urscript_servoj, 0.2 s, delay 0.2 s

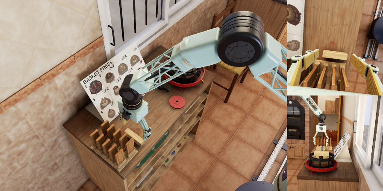R joints -23 52 87 -1 42 114, 841 346 944, 0 -2 -100, -100 0 0, 132. Torso joints 216. Camera 375 819 2051, 41 -47 -78, -77 -64 -1
servoj([-0.4083, 0.9120, 1.5118, -0.0206, 0.7278, 1.9925])
rq_move(64)
set_torso([0.216])

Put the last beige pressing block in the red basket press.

servoj([-0.4194, 0.9277, 1.5100, -0.0042, 0.7028, 1.9897])
rq_move(63)
